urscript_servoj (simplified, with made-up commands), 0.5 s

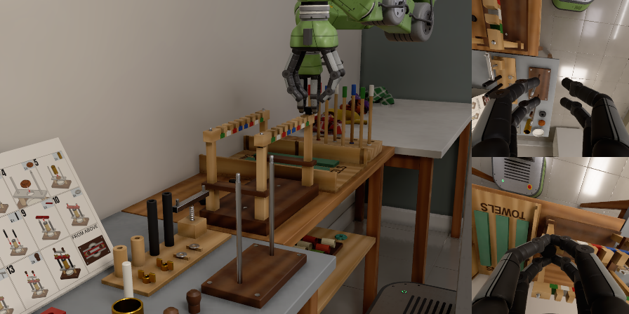R joints -67 71 -8 30 142 114 106, 332 384 1019, 0 -1 -100, -23 97 -1, 0, tips 19 -5 146, 18 5 147, -18 6 146, -18 -3 145. L joints 80 29 65 18 122 144 47, 179 739 1117, -1 0 -100, -100 -8 1, 34, tips 18 25 146, 18 -25 146, -18 -25 146, -18 25 146. Torso joints 808. Base. Camera -247 1824 1301, 47 -84 -26, -87 -49 -2
right: servoj([-1.1653, 1.2401, -0.1457, 0.5219, 2.4781, 1.9859, 1.8477])
right: rq_move(255)
right: set_thumb([0.019, -0.005, 0.146])
right: set_index([0.018, 0.005, 0.147])
right: set_middle([-0.018, 0.006, 0.146])
right: set_ring([-0.018, -0.003, 0.145])
left: servoj([1.3877, 0.5109, 1.1263, 0.3074, 2.1347, 2.5218, 0.8284])
left: rq_move(187)
left: set_thumb([0.018, 0.025, 0.146])
left: set_index([0.018, -0.025, 0.146])
left: set_middle([-0.018, -0.025, 0.146])
left: set_ring([-0.018, 0.025, 0.146])
set_torso([0.808])
set_base([0.000, 0.000, 0.0000])

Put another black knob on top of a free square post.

right: servoj([-1.1653, 1.2122, -0.1399, 0.5694, 2.4598, 2.0166, 2.4009])
right: set_thumb([0.019, 0.022, 0.128])
right: set_index([0.018, -0.033, 0.118])
right: set_middle([-0.018, -0.030, 0.120])
right: set_ring([-0.018, 0.030, 0.120])
left: servoj([1.3878, 0.5100, 1.1275, 0.3072, 2.1343, 2.5223, 0.8279])
left: set_index([0.018, -0.025, 0.147])
set_base([0.000, 0.000, -0.0003])
